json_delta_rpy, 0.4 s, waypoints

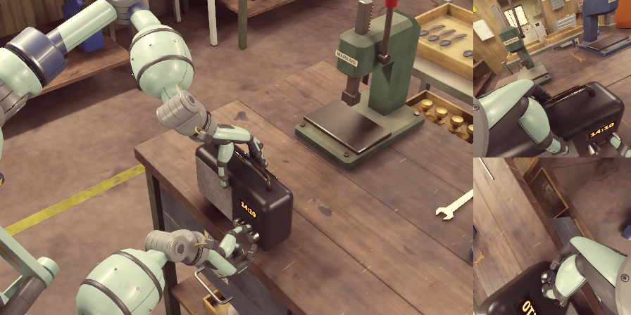R 563 283 876, 32 94 -9, 32 -20 -93, 19, tips 15 24 124, 16 71 125, 6 43 74, -10 40 66. L 512 386 961, 23 -10 -97, -54 -84 -4, 85, tips 16 1 124, 21 -103 125, 4 -94 125, -13 -94 121. Camera 805 -470 1775, -26 72 -65, 94 34 0

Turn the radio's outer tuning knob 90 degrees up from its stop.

{"right": {"position": {"x": 0.2, "y": 0.7, "z": -0.1}, "rotation": {"roll": 0.1, "pitch": 0.0, "yaw": 0.0}, "grip": 0.11, "thumb": {"thumb_x": -0.7, "thumb_y": 5.6, "thumb_z": 0.0}, "index": {"index_x": -0.6, "index_y": -5.8, "index_z": 0.1}, "middle": {"middle_x": -0.1, "middle_y": -0.6, "middle_z": 0.1}, "ring": {"ring_x": 0.0, "ring_y": 0.2, "ring_z": -0.5}}, "left": {"position": {"x": -2.6, "y": -0.2, "z": -4.9}, "rotation": {"roll": -0.1, "pitch": 0.4, "yaw": 0.0}, "grip": 0.72, "thumb": {"thumb_x": 1.0, "thumb_y": -41.0, "thumb_z": -4.0}, "index": {"index_x": -0.9, "index_y": 16.4, "index_z": 3.1}, "middle": {"middle_x": 0.4, "middle_y": 10.6, "middle_z": -0.7}, "ring": {"ring_x": 0.1, "ring_y": 4.8, "ring_z": 0.3}}}
